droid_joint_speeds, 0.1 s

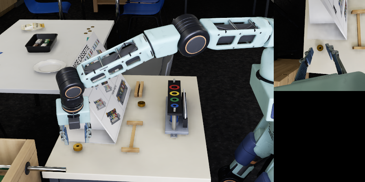R joints -30 77 -20 37 -5 71 -78, 695 163 856, 11 -40 -91, -97 -25 0, 54. Torso joints 388. Base. Camera 408 1173 1548, 8 -89 -45, -100 -8 -2

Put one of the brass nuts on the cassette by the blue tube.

[0.02, 0.12, 0.01, -0.02, -0.01, -0.10, 0.04, 0.70, 0.000, 0.000, 0.000, 0.00]
